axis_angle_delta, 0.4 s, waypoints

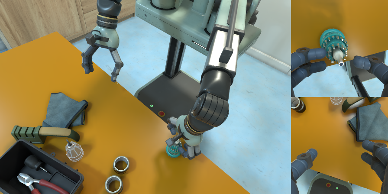R 618 50 194, 40 15 -91, 36 -93 0, 75, tips 0 -47 146, 12 45 147, -12 45 147. L 557 355 60, -5 -19 -98, -23 -95 19, 39, tips 0 29 130, 12 -27 130, -12 -28 131. Camera 846 456 629, -47 -42 -78, -71 71 5

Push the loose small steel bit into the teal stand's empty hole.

right position: 0.1 0.0 0.0; gripper: 7.5; thumb: 0.0 0.0 0.0; index: 0.0 0.1 0.0; middle: 0.0 0.0 0.0
left position: 0.0 0.0 -0.7; rotation: -0.17 -0.34 -0.92 0.6; gripper: 4.0; thumb: 0.0 0.0 0.0; index: 0.0 -0.1 0.1; middle: 0.0 0.0 0.0
